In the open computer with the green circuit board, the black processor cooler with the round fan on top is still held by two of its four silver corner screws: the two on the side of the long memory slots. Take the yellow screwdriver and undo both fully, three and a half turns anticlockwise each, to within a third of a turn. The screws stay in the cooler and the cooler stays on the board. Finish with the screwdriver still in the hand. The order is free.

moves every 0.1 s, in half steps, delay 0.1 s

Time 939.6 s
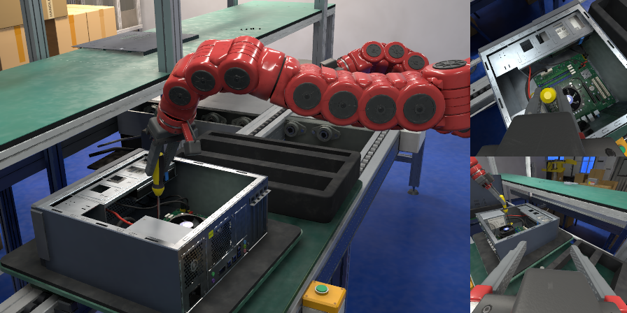C523 R536599592409532473472504596080e630604584 L461612504469585542583503555023e532559464

hold
hold
hold
L503502500
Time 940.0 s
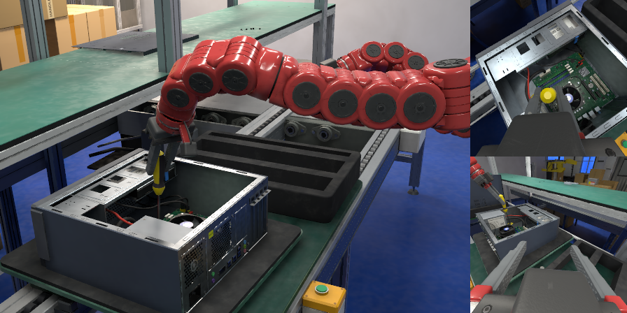C523 R536599592409532473472504596080e630604584 L462612504469585543585503553023e531558464

L501506502
L501510502
L502512499
L502512499
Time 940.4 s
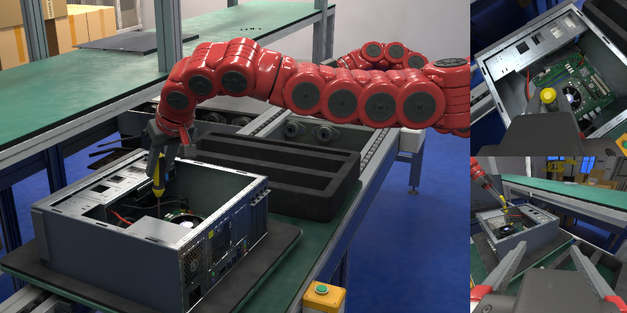C523 R536599592409532473472504596080e630604584 L461614504469585543585503553023e531559464

L502514499500498500500
L497514500499486498500
L494514502499472496500
L490516503499450491500
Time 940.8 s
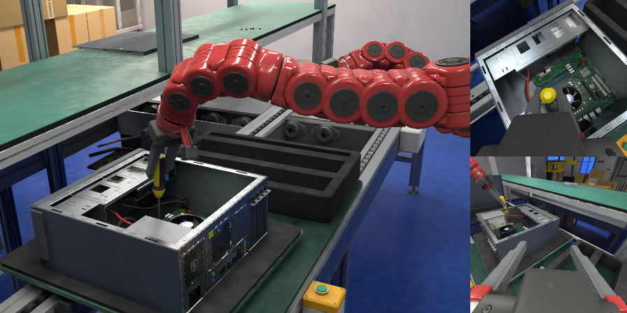C523 R537598592409532473472504596080e630604584 L461614504467585541582503558023e532559465

L488516501499434491500
L490516500499422491500
L489516498500416493500
L490516497501414494500
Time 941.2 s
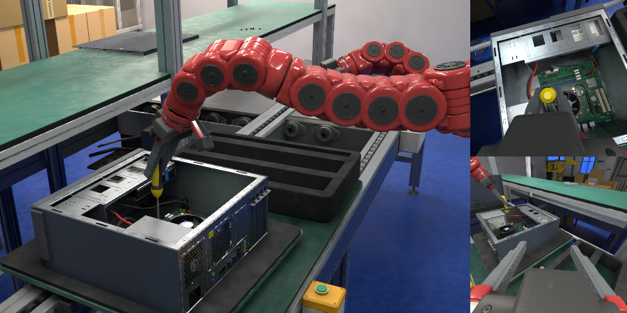C523 R537598592409532473472504596080e630604584 L459614505458587526554501584023e535562475

L496516495502414496500
L501514494503414500500
L504514492504414502500
L509516491504414505500
